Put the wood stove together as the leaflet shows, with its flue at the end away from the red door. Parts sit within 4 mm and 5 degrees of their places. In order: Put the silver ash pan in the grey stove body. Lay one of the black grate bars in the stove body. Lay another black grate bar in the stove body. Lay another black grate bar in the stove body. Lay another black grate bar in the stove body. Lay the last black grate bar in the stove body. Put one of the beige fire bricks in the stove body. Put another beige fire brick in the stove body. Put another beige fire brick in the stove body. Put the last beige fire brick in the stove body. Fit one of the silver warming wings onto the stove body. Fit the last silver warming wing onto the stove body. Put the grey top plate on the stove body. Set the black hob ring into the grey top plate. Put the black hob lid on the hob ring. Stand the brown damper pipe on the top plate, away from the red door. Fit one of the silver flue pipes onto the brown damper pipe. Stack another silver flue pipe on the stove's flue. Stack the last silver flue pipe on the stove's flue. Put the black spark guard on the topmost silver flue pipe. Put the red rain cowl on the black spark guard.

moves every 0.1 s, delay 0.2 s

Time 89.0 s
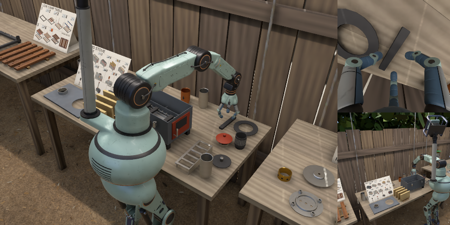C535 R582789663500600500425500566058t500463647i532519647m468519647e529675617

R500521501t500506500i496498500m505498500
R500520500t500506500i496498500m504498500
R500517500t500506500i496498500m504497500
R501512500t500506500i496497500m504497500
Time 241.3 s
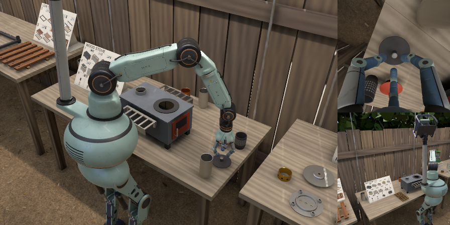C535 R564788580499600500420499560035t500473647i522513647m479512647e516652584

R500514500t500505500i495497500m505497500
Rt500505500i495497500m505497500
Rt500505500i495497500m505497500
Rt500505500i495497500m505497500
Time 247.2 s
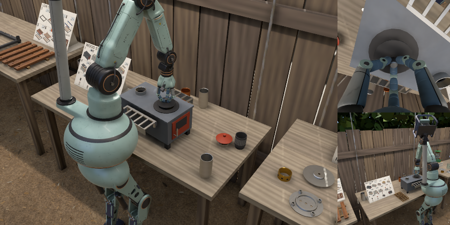C535 R493746637499600500427499568011t500486646i512507646m489506646e466602616

R500504500
R500504500
R500504500
R500502500
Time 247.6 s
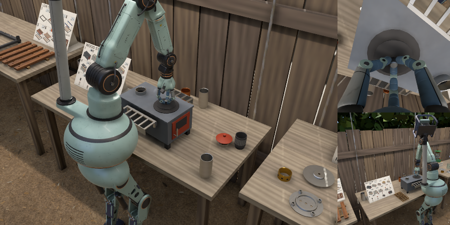C535 R493748637499600500426499568011t500486646i512507646m489506646e468604617

R500500500
Rm529486478
hold
hold
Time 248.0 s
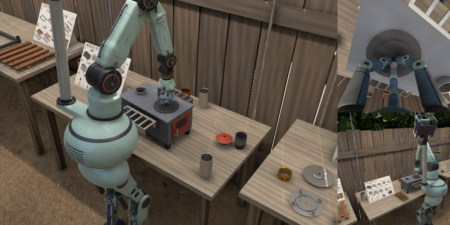C535 R493749637499600500426499568011t500486646i512507646m489506646e469605618

R500500500t500511495i484491491m516492491
Rt500499500i499500500m500499500
Rt500498500i502501500m498501500
Rt500496500i503502500m497502500
Rt500492500i508505499m492505499
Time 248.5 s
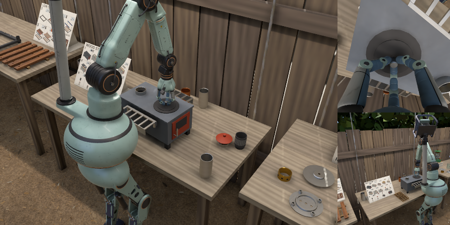C535 R493749637499600500426499568013t500485646i513507647m488507647e469605618

Rt500491500m491505499
Rt500496500i505503500m494504500
Rm498501500
R500494500
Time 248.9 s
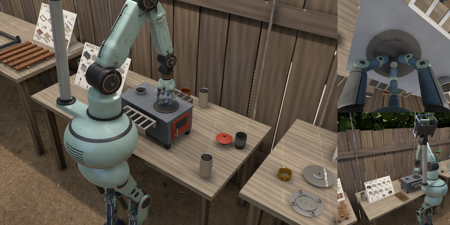C535 R493749637499600500426499568028t500477646i519511646m482511646e469605618

R500482500
R500475499
R500475499
R500482500
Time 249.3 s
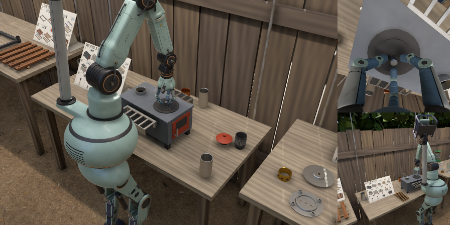C535 R493746637499600500427499568032t500476646i521512647m479512646e467603616

hold
hold
R500500500
hold
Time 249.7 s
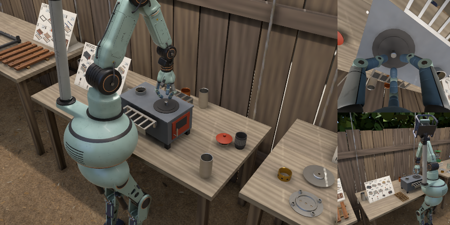C535 R493738637499600500426499568032t500476646i521512647m479512646e462598612

R502500506t500487501i511506500m489506501
R506500516500501500500t500475501i521512500m479512501
R511501530t500476500i521512500m479512500
R516501544500502500500
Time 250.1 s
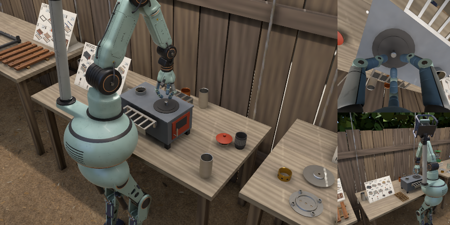C535 R493738638499600500426499568037t500473646i523513647m477513647e462598612

R520502552
R521503556500503500500
R520505557
R520507556501502499500
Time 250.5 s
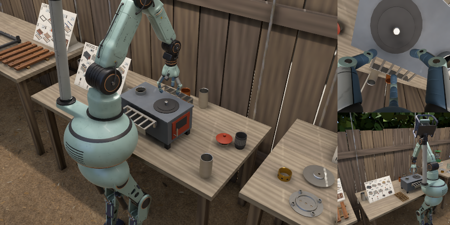C535 R500739655499600499428500570083t500450647i543525647m457524647e465604621

R521509556501503499500
R521511556501503499500
R521515556501503499500
R520519554501503500500
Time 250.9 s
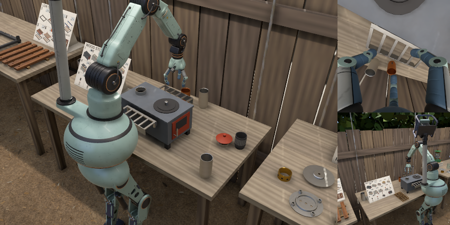C535 R509742680499600499431500572085t500449646i544525647m457525647e470616634

R519524552501503500500
R518530548501503499500
R516538541
R512544532502502499500
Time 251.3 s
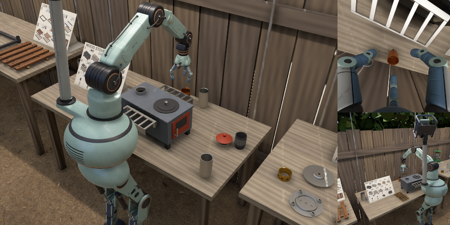C535 R517750703499600499434500575085t500449646i544525647m457525647e475636647

R508543521502502499500
R505534510
R502521503
R501509500
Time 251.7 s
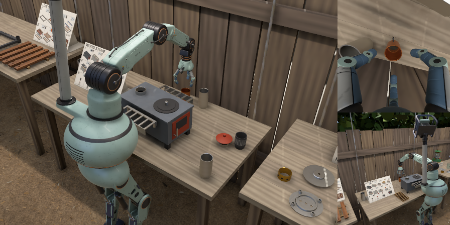C535 R522765717499600499437500577085t500449646i544525647m457525647e479662655

hold
R500500500500501500500
R500500500
hold
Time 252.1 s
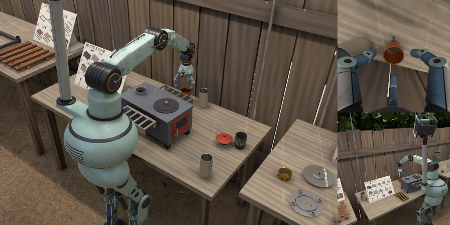C535 R523773718500600500437500578085t500449646i544525647m457525647e479667656

R501504500t500505500i496498500m504498500
R501512500
R500518500t500505500i496498500m504498500
R500520500t500505500i496497500m504498500
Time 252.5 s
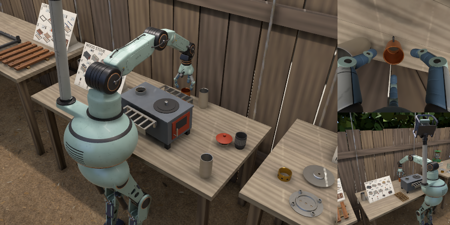C535 R523773718500600500438500578083t500450646i543525647m457525647e479668656

R500519500t500505500i496497500m504497500
R500518500t500505500i495497500m504497500
R500512500t500505500i495498500m504498500
R500506500t500505500i495498500m505498500
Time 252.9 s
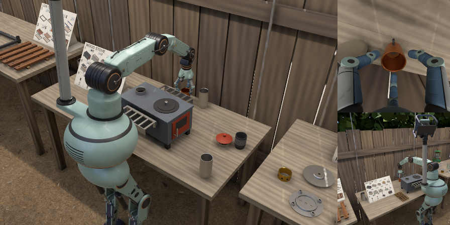C535 R523781718500600500438500578071t500457647i538522647m462522647e480675657

Rt500505500i495497500m505498500
Rt500505500i495497500m504497500
Rt500499500i495497500m504497500
Rt500505499i493496498m506496498
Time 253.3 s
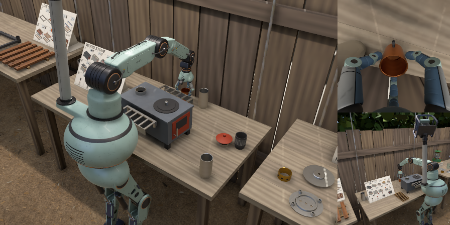C535 R523785718500600500438500578059t500463647i533519647m467519647e480678657

Rt500515496i482489493m518490494
Rt500524491i472484486m528485487
Rt500525490i471483485m530483485
hold
Rm529482486
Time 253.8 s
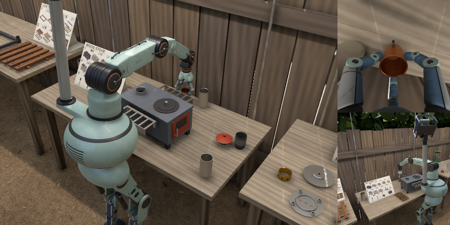C535 R523785718500600500438500578054t500465646i530518646m469518646e480678657

R500493500
R500483500
R500469500
R499456499500502501500
